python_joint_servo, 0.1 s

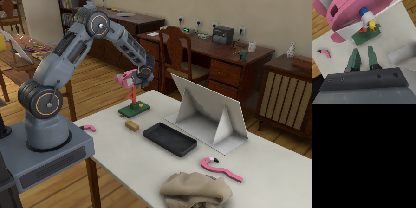R joints 0 40 96 -123 -43 -114, 597 104 1004, 26 57 -78, 93 -35 5, 23. Torso joints 585. Base. Camera -228 -827 1556, 63 62 -47, 70 -71 1
arm.servo_j([0.006, 0.696, 1.672, -2.143, -0.742, -1.989])
arm.gripper.move(0.023)
torso.move(0.585)
base.move(0.000, 0.000, 0.000)

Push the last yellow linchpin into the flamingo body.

arm.servo_j([0.016, 0.711, 1.807, -1.985, -0.652, -2.144])
arm.gripper.move(0.035)
